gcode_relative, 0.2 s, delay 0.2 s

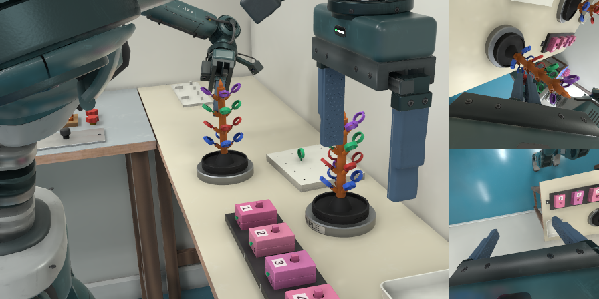R 315 -362 324, 0 0 -100, 0 100 0, 110. L 385 394 130, -29 -69 -66, -4 -68 73, 6. Base. Camera 88 -767 515, 24 90 -37, 96 -27 -5

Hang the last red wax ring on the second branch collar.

T2 G91 G1 X0.3 Y0.4 Z0.2 A0.0 B0.0 C0.0 S0.0
